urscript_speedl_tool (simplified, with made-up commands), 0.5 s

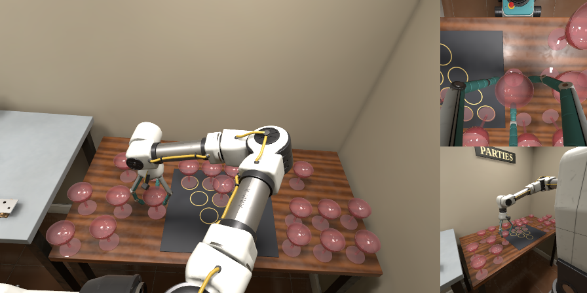R -170 870 604, 0 100 0, -86 0 52, 73, tips 0 -42 199, 38 22 199, -38 21 199. Base. Camera 1733, 5 70 71, 100 -7 0

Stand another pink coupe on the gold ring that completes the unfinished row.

speedl(in_tool([-0.126, -0.086, -0.152, 0.00, 0.00, 0.00]), a=5)
rq_move(170)
set_thumb([0.000, 0.000, 0.000])
set_index([0.000, 0.000, 0.000])
set_middle([0.000, 0.000, 0.000])
set_base([0.000, 0.000, 0.000])
